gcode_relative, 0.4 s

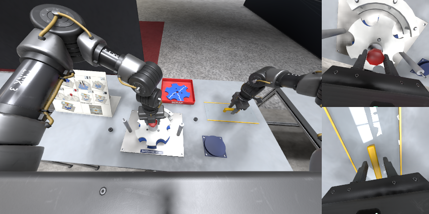R 542 -494 24, 0 0 -100, -100 8 0, 45. L 383 41 139, 0 0 -100, 6 -100 0, 46. Base. Head 0 54. Camera 123 0 639, 58 0 -81, 0 -100 0

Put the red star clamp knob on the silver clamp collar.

T2 G91 G1 X0.2 Y-0.1 Z-5.5 A0.0 B0.0 C0.0 S36.7
